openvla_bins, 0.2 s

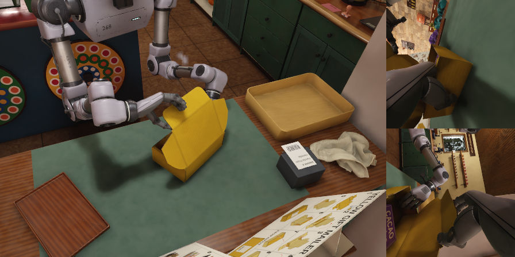R -57 -37 945, 80 49 35, 41 -87 29, 54, tips 21 13 124, 24 82 125, 5 82 125, -14 83 122, -36 83 110. L 61 19 1188, 29 91 29, 75 -40 52, 3, tips 16 -38 124, 21 -56 126, 5 -55 125, -12 -56 120, -30 -56 109. Base. Camera 888, 5 -69 -72

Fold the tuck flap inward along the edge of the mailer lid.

130 130 130 121 129 102 145 127 127 128 128 128 128 128 128 128 128 128 128 128 128 128 128 128 128 128 128 128 0 128 128 128 128 128 128 128 128 128 128 128 128 128 128 128 128 128 128
